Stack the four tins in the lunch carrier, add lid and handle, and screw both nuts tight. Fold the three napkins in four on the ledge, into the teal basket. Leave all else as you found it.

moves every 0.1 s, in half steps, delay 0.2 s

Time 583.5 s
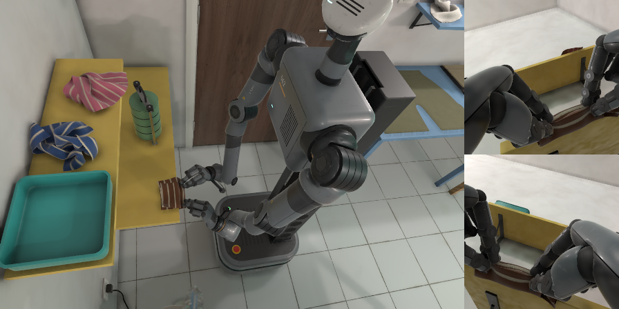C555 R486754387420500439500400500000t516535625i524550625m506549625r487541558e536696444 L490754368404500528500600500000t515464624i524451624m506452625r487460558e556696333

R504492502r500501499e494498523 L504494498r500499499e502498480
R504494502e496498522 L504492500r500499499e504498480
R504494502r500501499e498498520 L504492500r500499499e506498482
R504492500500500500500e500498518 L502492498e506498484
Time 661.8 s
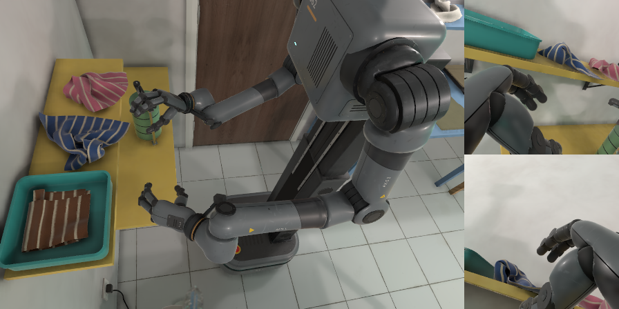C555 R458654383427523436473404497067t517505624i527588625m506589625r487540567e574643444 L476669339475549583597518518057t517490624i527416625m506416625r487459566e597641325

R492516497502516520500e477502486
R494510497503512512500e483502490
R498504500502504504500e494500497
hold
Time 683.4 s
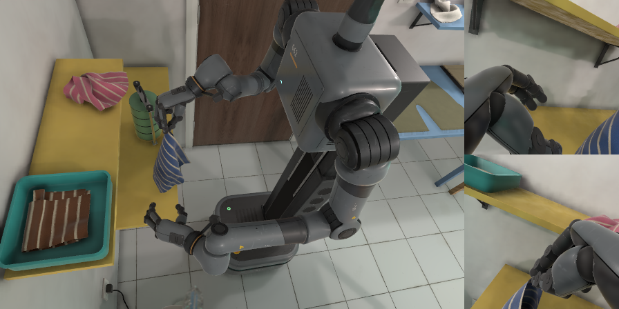C555 R472664386483591462405475482000t515541624i524549624m506547625r486543556e556673466 L476700339475549583597518518057t517490624i527416625m506416625r487459566e597672325

hold
R498500502500506504500 L504502504502498498500
R494500501501512506500 L507504509504494498500
R494500501502514504500 L509504509506494499500
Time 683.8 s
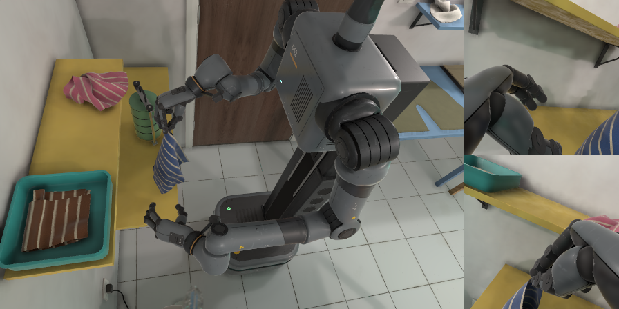C555 R472664386482591462405474483000t515541624i524549624m506547625r486543556e556673466 L476700339475549583597518518057t517490624i527416625m506416625r487459566e597672326

R494498501502514504500 L509502509506494499500e516496500
R494500501501512506500 L509504511506494497500e517494492
R494500499501512506500 L509506511506494497500e517494494
R494500499503514506500 L509506509506494499500
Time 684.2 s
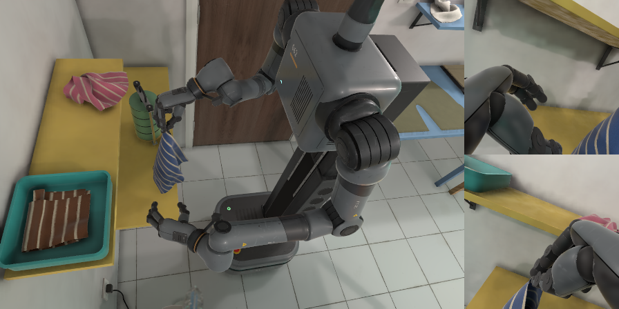C555 R470664387475590465405471493000t515541624i524549624m506547625r486543556e557674463 L478701341472546584596515524057t517490624i527416625m506416625r487459566e601671327

R494498501503514506500 L509504509504496498500
R494498501501514506500 L507504509504496498500e512496505
R494500501502514504500 L507504511506494499500e514494497
R494502501502512504500 L509504509506494499500e517494496
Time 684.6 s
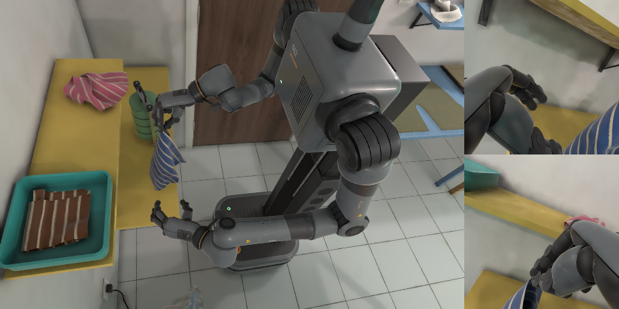C555 R469663387468590470406466501000t515541624i524549624m506547625r486543556e558674460 L480702343470543585595513528057t517490624i527416625m506416625r487459566e603671328

R492500501501512506500 L509504509506494499500e515496495
R492500501501514506500e490502495 L509504509506494497500
R494498501501514506500e484500500 L509506511506494497500
R494500501503514506500e482498502 L507504513506494499500
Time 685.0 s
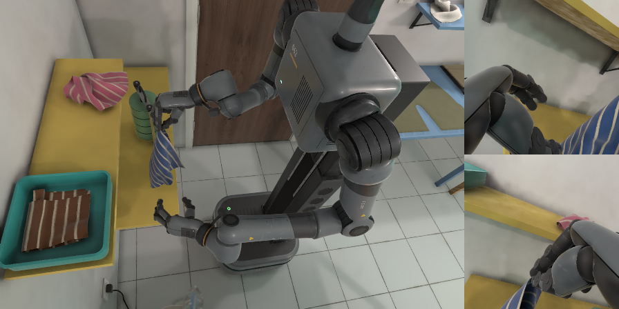C555 R467664388462589474408463510000t515541624i524549624m506547625r486543556e558675458 L481703345466540585594510533057t517490624i527416625m506416625r487459566e607670327

R494500503502514504500e482498502 L507504513504494500500
R494500501502514504500e480498500 L507504513504494500500e511496507
R494500501504514504500e478498498 L507506513504494498500e512496499
R494500499504514504500e476498498 L507506511504494498500e510494497
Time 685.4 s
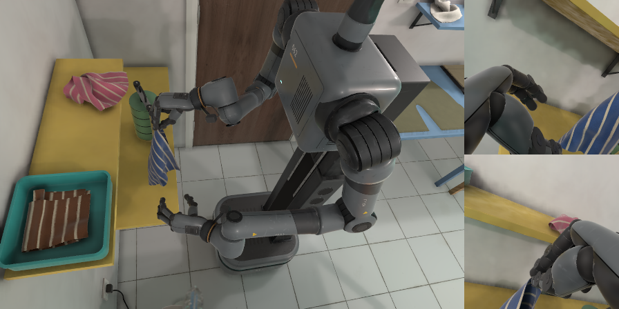C555 R465663388456587479411459519000t516541624i524549624m506547624r486543556e554674458 L483704348463537585593508537057t517490624i527416625m506416625r487459566e609669330

R494500501504514504500 L507506511504494498500e512494499
R494500501504514504500e483500490 L507504515504494498500e512496505
R494500501502514502500 L507504515504494500500
R494500501502514502500e483498488 L507504513506494501500
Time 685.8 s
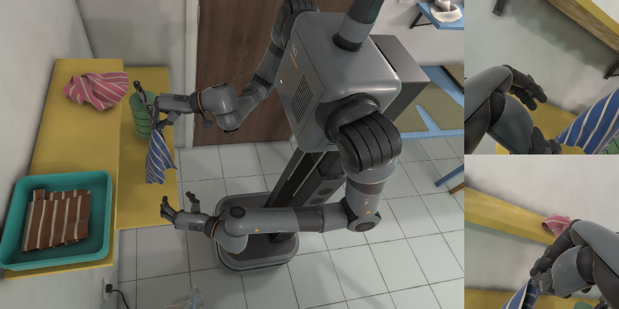C555 R464663388451586486415456527000t516541624i524549624m506546624r486543556e550674457 L484705350459534585591506541057t517490624i527416625m506416625r487459566e612668331

R494500501504514504500 L507506513506494499500e510496503
R494500501504514504500e477496494 L507506513504494498500e511494495
R492500499502514504500e473496493 L507504513504494498500e510494497
R492500501504514504500e479496490 L507504515504494500500e510496505
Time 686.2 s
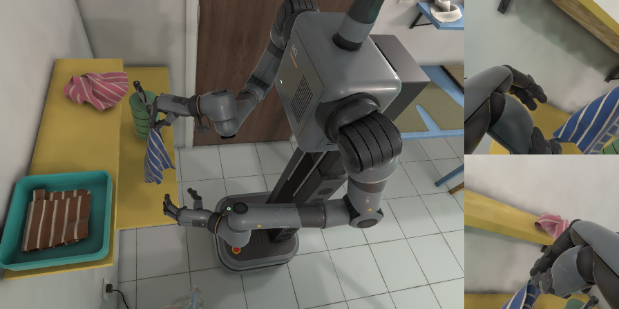C555 R462664389448585493419453535000t516540624i524549624m506546624r486543556e546674454 L485706353455531584589504546057t517490624i527416625m506416625r487459566e614667332

R494498501504514502500 L507506515504494500500e509498511
R496498502504514502500 L507504513504494498500e507496509
R494500499502514504500 L507504513504494498500e508496503
R494500501502514504500 L507504513506494501500e508496499
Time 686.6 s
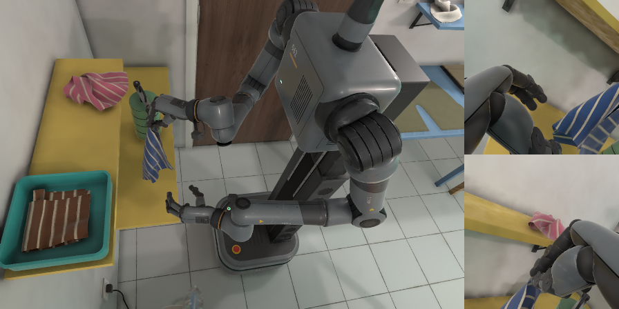C555 R461663389445584500424450541000t516540624i524549624m506546624r486543556e543673452 L486706356452529583587502549057t517490624i527416625m506416625r487459566e615667333

R494500501504512504500 L507506513506494501500e506496497
R496500500502508502500 L503504508502496498500e504498498
Le502500498
hold
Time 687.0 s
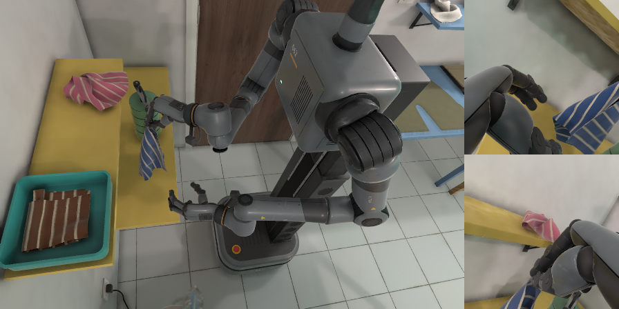C555 R459663390443582508430447548000t516540624i524549624m506546624r486543556e541673448 L488707359448526581584500554057t517490624i527416625m506416625r487459566e617666333

hold
hold
hold
hold
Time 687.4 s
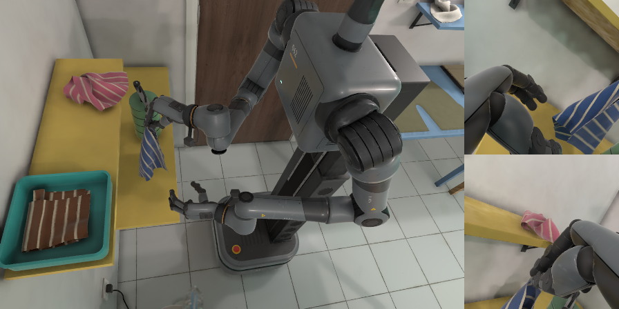C555 R459663390443582508430447548000t516540624i524549624m506546624r486543556e541673447 L488707359448526581584499554057t517490624i527416625m506416625r487459566e617666333

hold
hold
hold
hold
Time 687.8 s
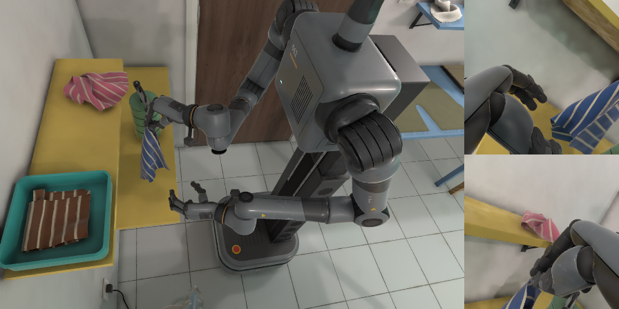C555 R459663390443582507430447548000t516540624i524549624m506546624r486543556e541673447 L488707359448527581584499554057t517490624i527416625m506416625r487459566e617666333

hold
hold
hold
hold
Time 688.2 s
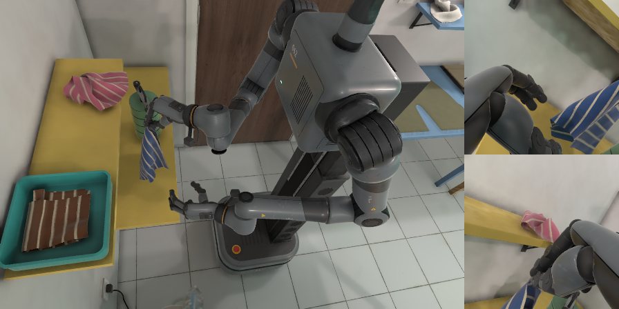C555 R459663390443582508430447548000t516540624i524549624m506546624r486543556e541673447 L488707359448527581584500554057t517490624i527416625m506416625r487459566e617666333

hold
hold
hold
hold
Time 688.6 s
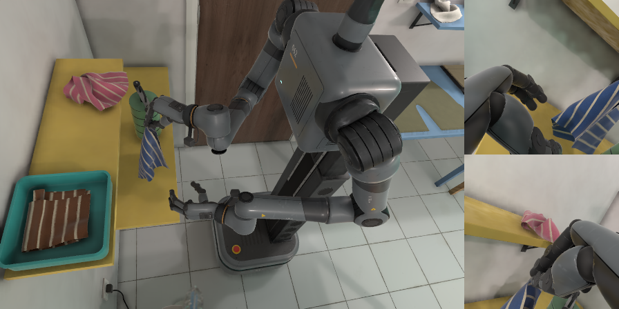C555 R459663390443582508430447548000t516540624i524549624m506546624r486543556e541673447 L488707359448527581584500554057t517490624i527416625m506416625r487459566e617666333

hold
hold
hold
hold
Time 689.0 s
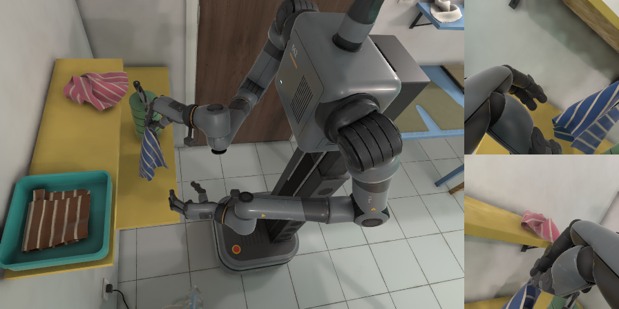C555 R459663390443582508430447548000t516540624i524549624m506546624r486543556e541673447 L488707359448527581584500554057t517490624i527416625m506416625r487459566e617666333

hold
hold
hold
hold
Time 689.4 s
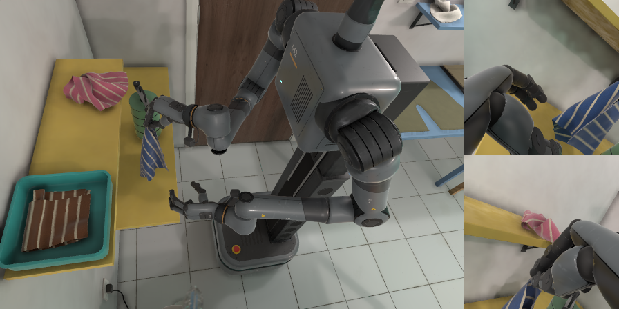C555 R459663390443582508430447548000t516540624i524549624m506546624r486543556e541673447 L488707359448527581584500554057t517490624i527416625m506416625r487459566e617666333

hold
hold
hold
hold
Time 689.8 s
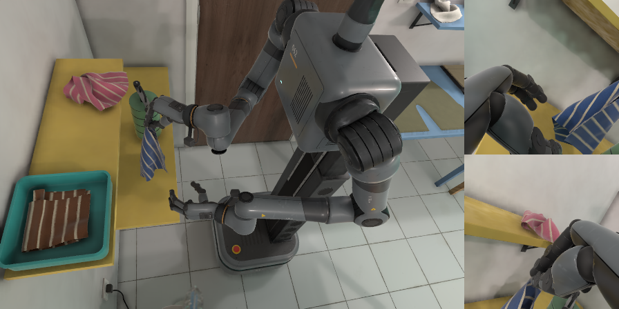C555 R459663390443582508430447548000t516540624i524549624m506546624r486543556e541673447 L488707359448527581584500554057t517490624i527416625m506416625r487459566e617666333

hold
hold
hold
hold
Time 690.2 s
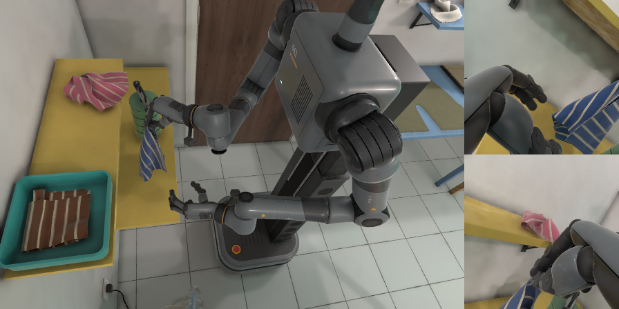C555 R459663390443582507430447548000t516540624i524549624m506546624r486543556e541673447 L488707359448527581584500554057t517490624i527416625m506416625r487459566e617666333

hold
hold
hold
hold
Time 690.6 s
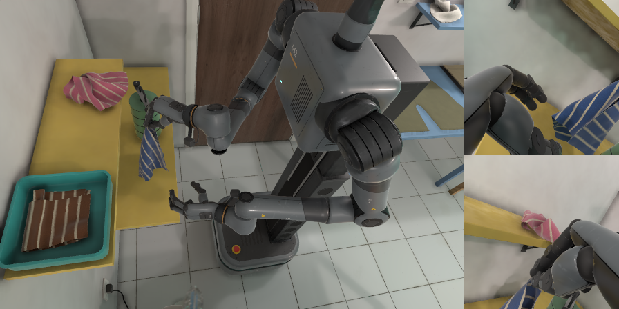C555 R459663390443582508430447548000t516540624i524549624m506546624r486543556e541673447 L488707359448527581584500554057t517490624i527416625m506416625r487459566e617666333

hold
hold
hold
hold
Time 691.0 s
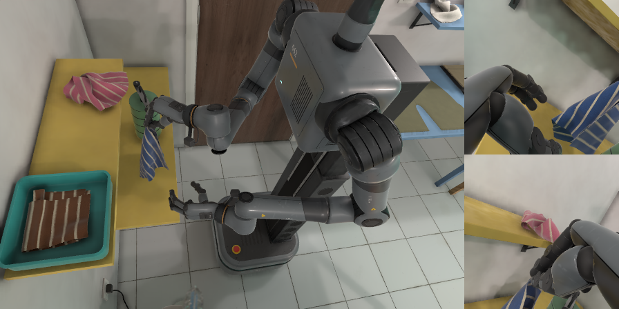C555 R459663390443582508430447548000t516540624i524549624m506546624r486543556e541673447 L488707359448527581584500554057t517490624i527416625m506416625r487459566e617666333

hold
hold
L495502512500498500500t500499500i500502500m500502500
L490504521500496500500t500496500i500505500m500505500e492504519
L487506527500494500500m500505500e490506519
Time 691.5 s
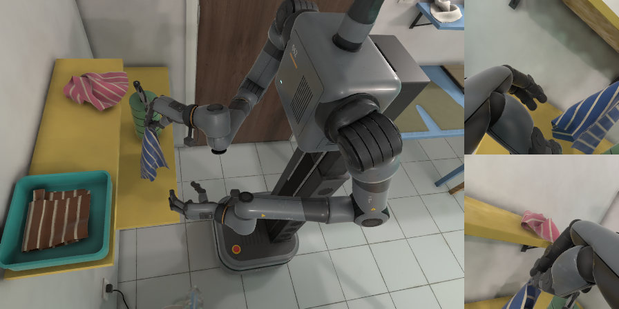C555 R459663390443582508430447548000t516540624i524549624m506546624r486543556e541673447 L487707359448527581584500554057t517490624i527416625m506416625r487459566e617666334

R500500502 L487506529500494500500t500496500i500505500m500505500e490506519
L487504527500494500500t500496500e491506525
L487504527500494500500t500498500e490504535
L487506527500494500500t500490499i500506500m500506499r500500498e490504543
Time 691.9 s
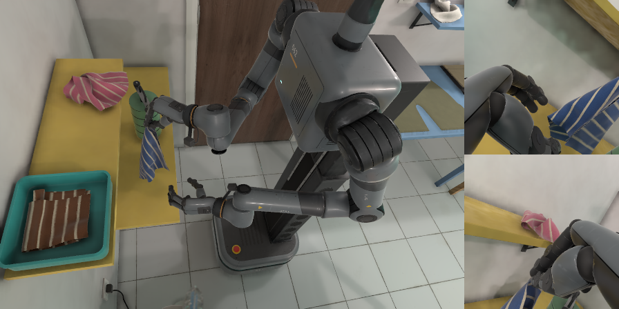C555 R459663390443582507430447548000t516540624i524549624m506546624r486543556e541673448 L484708365445526579582500557047t517486624i526422625m506422625r487459566e615667338

L487506527500494500500t500498500i500501500m500501500r500500501e489502545
L487506527500494500500t500501500i500499500m500499500r500500501e489502545
L487506527500494500500
L487508525t500502500
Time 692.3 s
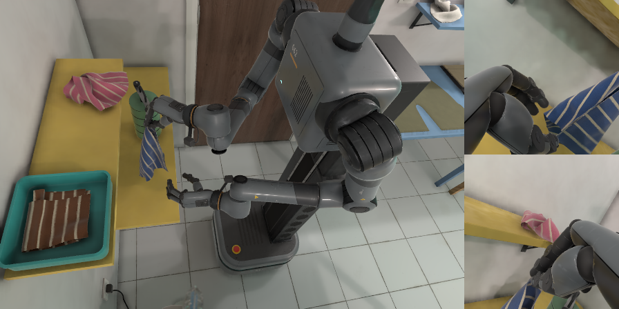C555 R459663390443582508430447548000t516540624i524549624m506546624r486543556e541673448 L481710370441526577579500561038t517480624i526425625m506426624r487459566e612668347

L486508523500498500500
L484508521500498500500
L484506521e484504515
L486506521500498500500e484502515
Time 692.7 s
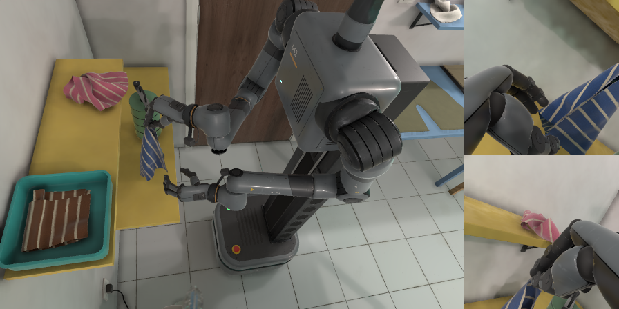C555 R459663390443582508430447548000t516540624i524549624m506546624r486543556e541673448 L478711375440526575578500563043t517483624i526423625m506423624r487459567e609668352

L486506521e484502515
L488506515500498500500e487502513
L493504507e493502507
Le498500504
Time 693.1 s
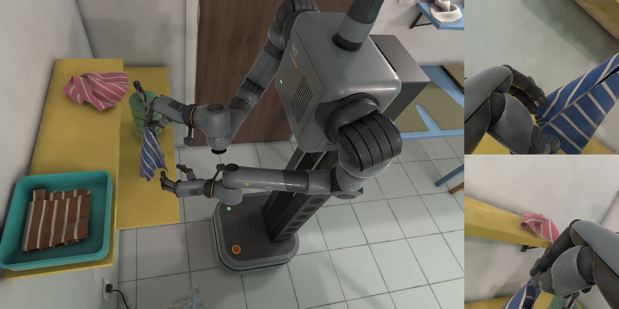C555 R459663390443582507430447548000t516540624i524549624m506546624r486543556e541673448 L475712379439526575577500564043t517483624i526423625m506423624r487459567e606669354

hold
hold
hold
hold
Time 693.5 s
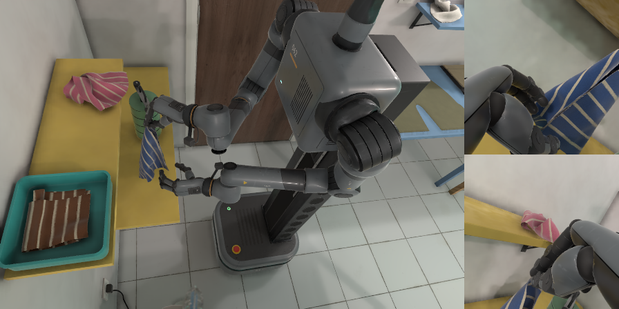C555 R459663390443582507430447548000t516540624i524549624m506546624r486543556e541673448 L474713380438526574577500564043t517483624i526423625m506423624r487459567e605669355

hold
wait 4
R500500498
R502500496
R504498496
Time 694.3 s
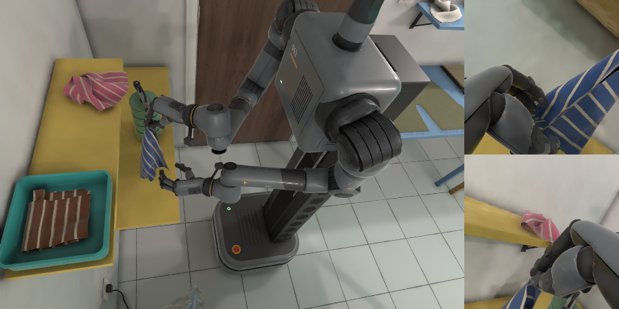C555 R459663390443582508430447548000t516540624i524549624m506546624r486543556e541673447 L474713380438526574577500564043t517483624i526423625m506423624r487459567e605669355

R505498494
R505498494
R507498493
R507498493
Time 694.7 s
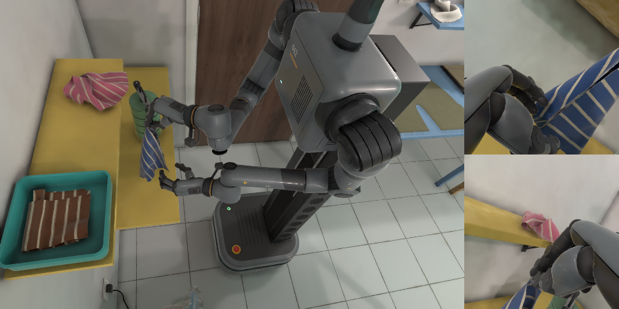C555 R460663389443582508430447548000t516540624i524549624m506546624r486543556e541673447 L474713380438526574577500564043t517483624i526423625m506423624r487459567e605669355

R507498493
R507498493
R507498493
R505500492
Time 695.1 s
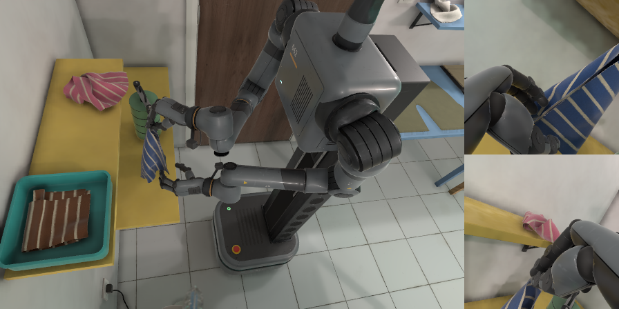C555 R461663387443582508430447548000t516540624i524549624m506546624r486543556e541673446 L474713380438526574577500564043t517483624i526423625m506423624r487459567e605669355

R505500494
R504498496
R504498496
hold
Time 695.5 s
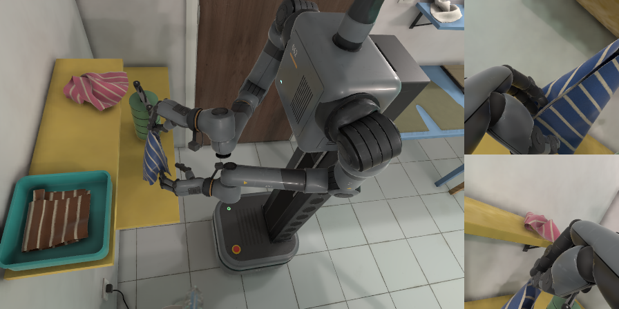C555 R463663386443582507430447548000t516540624i524549624m506546624r486543556e542673445 L474713380438526574577500564043t517483624i526423625m506423624r487459567e605669355

hold
hold
L500500502
hold
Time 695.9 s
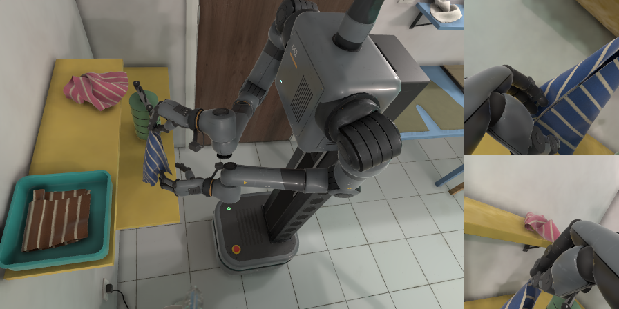C555 R463662385443582507430447548000t516540624i524549624m506546624r486543556e542673444 L474713380438526574577500564043t517483624i526423625m506423624r487459567e605669355

hold
hold
hold
hold
